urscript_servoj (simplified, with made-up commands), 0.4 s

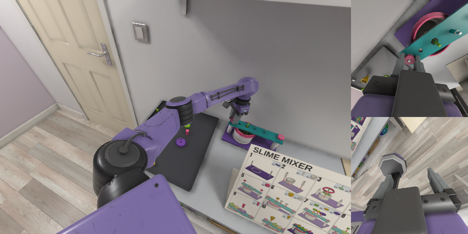R joints 170 -19 -34 129 44 -65 -31, 348 -376 305, 0 0 -100, 0 -100 0, 94. L joints 69 35 119 47 -78 -110 24, 647 373 117, 0 0 -100, -34 -94 0, 27. Torso joints 754. Base. Head 58 46. Camera 93 68 711, 37 59 -72, 85 -53 0
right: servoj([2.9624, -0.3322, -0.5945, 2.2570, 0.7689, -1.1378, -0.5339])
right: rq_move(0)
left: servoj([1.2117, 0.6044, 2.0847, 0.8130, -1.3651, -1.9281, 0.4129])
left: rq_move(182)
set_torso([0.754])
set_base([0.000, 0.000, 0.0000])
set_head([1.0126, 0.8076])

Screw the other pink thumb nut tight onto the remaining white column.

left: servoj([1.2123, 0.6035, 2.0830, 0.8114, -1.3657, -1.9268, 0.1108])
left: rq_move(255)
set_base([0.000, 0.000, 0.0003])
set_head([1.0106, 0.8077])
